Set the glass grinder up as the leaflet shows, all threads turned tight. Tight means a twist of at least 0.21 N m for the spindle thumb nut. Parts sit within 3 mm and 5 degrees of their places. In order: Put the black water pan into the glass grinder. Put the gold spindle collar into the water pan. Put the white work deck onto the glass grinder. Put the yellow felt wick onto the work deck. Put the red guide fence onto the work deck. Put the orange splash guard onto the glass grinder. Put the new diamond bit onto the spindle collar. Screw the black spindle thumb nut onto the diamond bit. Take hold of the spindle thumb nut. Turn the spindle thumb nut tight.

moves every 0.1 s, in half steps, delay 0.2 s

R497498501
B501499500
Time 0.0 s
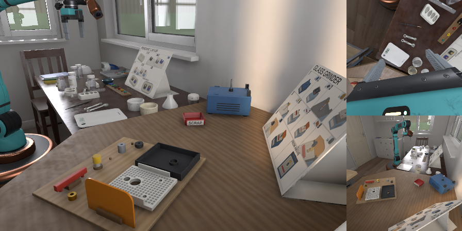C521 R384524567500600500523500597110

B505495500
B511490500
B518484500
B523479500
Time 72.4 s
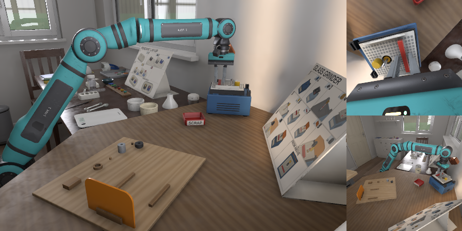C521 R554570534500600500402500521023

R449470365490536504500
R444486356490540504500
R441494353490542504500
R441498353489542506500
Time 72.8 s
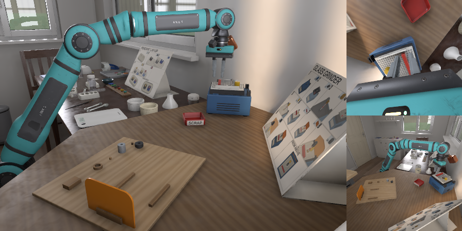C521 R549561520499600496406500534023

R439500352489540506500
R439500352488540508500
R441502353488540508500
R441500353488542508500
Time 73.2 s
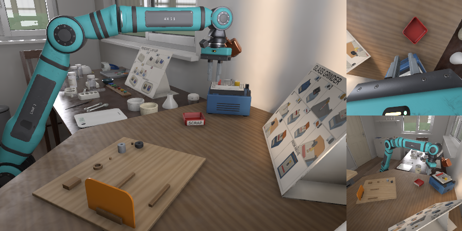C521 R540561498494599492416500554023

R441500353490542509500
R438500354490540509500
R438500354492540509500
R438500354492540509500
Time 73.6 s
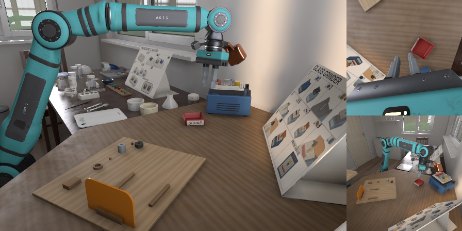C521 R532562476488599488429500571023

R440500355493540510500
R440502355493540510500
R440500355493540512500
R440500355493542512497
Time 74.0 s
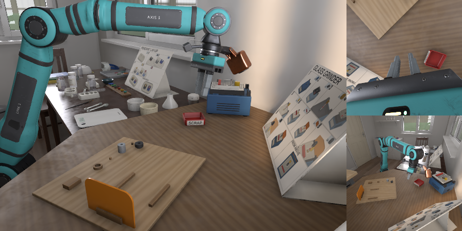C521 R523562454480597488446500584023

R440500355495542513497
R439500357495542511500
R439500357495540511500
R439500357496540514500
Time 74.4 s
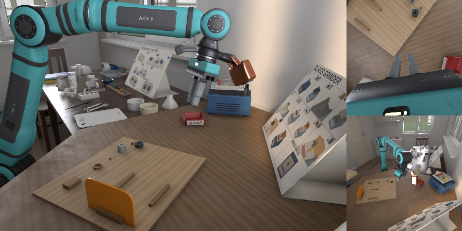C521 R514563432472595490466500594020

R440500359496540514500
R440502359498540514500
R440500359499540513500
R440500359499540513500
